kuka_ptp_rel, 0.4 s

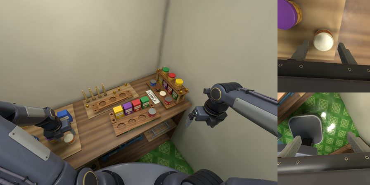R joints -22 -7 -23 120 -25 68 8, 310 -288 233, 0 0 -100, 0 -100 0, 110. L joints 21 17 -22 117 -16 34 1, 311 430 72, 1 0 -100, 50 -87 0, 69. Torso joints 532. Base. Head 1 46. Camera 51 1 726, 69 1 -73, 1 -100 0

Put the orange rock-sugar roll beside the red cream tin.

L: PTP_REL {A1 2.12, A2 4.93, A3 0.46, A4 0.12, A5 1.11, A6 -5.15, A7 -0.94}
